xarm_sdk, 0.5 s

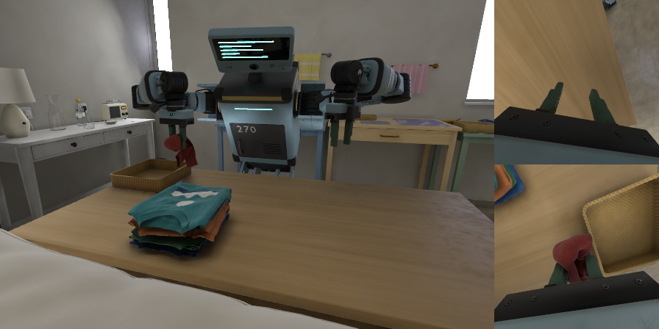R 545 -164 158, 0 0 -100, -14 -99 0, 28. L 461 369 183, 0 0 -100, -77 64 0, 50. Base. Camera 1383 343 354, -92 -28 -27, -29 96 0
right.set_servo_cartesian([544.9, -164.5, 157.8, 179.9, 0.2, -8.2])
right.set_gripper_position(216)
left.set_servo_cartesian([461.3, 369.0, 183.0, 179.9, 0.0, -130.0])
left.set_gripper_position(389)
base.move(0.0, 0.0, 0.0)

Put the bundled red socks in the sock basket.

right.set_servo_cartesian([556.5, -231.6, 154.4, 179.8, 0.0, -5.7])
right.set_gripper_position(214)
left.set_servo_cartesian([461.3, 368.9, 184.3, 180.0, 0.1, -130.0])
